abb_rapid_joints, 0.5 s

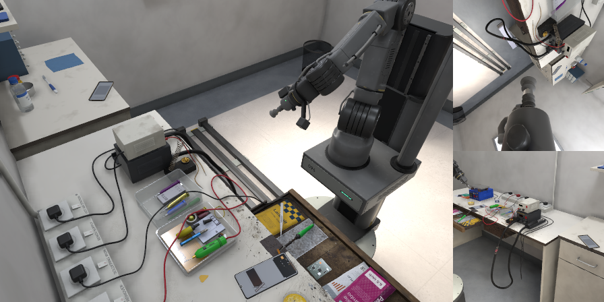R joints -25 -25 -17 132 -49 64 -49, 368 -98 281, 32 -55 -77, 90 -8 44, 40. Torso joints 364. Base. Camera 936 483 863, -42 -61 -67, -82 57 -1
MoveAbsJ [-24.7,-24.5,-16.7,132.0,-49.4,64.2,-49.2], vmax, fine, tool0;
g_MoveTo 40.0;
Set_torso [363.6];
Set_base [0.0,0.0,0.0];

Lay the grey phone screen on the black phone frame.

MoveAbsJ [-25.7,-15.3,-12.4,130.4,-33.8,47.9,-13.8], vmax, fine, tool0;
